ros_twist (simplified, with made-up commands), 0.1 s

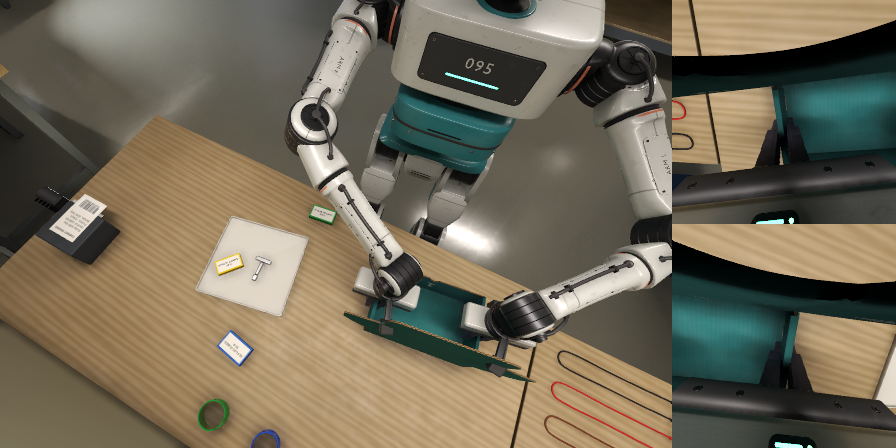R 519 -14 16, 1 -4 -100, 4 -100 4, 11. L 509 223 36, 0 7 -100, 6 -100 -7, 12. Base. Camera 708 -65 809, -40 -13 -91, -37 93 3

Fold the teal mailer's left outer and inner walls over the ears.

right_twist: {linear: {x: 0.000, y: 0.000, z: 0.000}, angular: {x: 0.00, y: -0.01, z: -0.06}}
right_gripper: {position: 0.026}
left_twist: {linear: {x: 0.000, y: 0.000, z: 0.000}, angular: {x: 0.00, y: 0.00, z: 0.00}}
left_gripper: {position: 0.008}
cmd_vel: {linear: {x: 0.000, y: 0.000}, angular: {z: 0.00}}
